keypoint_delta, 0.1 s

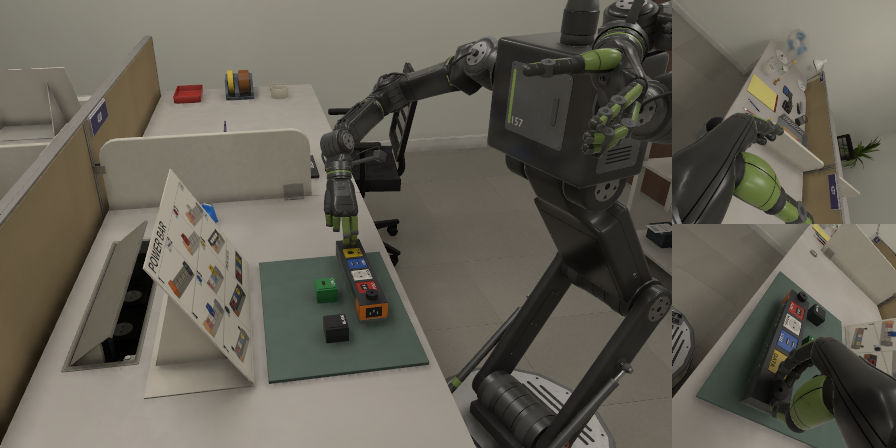R 20 660 1215, 0 100 1, 8 1 -100, 18, tips 15 30 124, 23 64 125, 6 62 124, -9 40 59, -21 39 53. L 255 177 651, -92 14 -37, -39 -33 86, 96, tips 15 12 123, 21 -106 124, 4 -106 125, -13 -107 122, -28 -104 102. Base. Camera 734, -1 46 89, 100 1 0

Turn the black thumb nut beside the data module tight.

R502501501509500482490499513t503514496i499494498m500496499r500501498l500501499 L500500500 B500500500
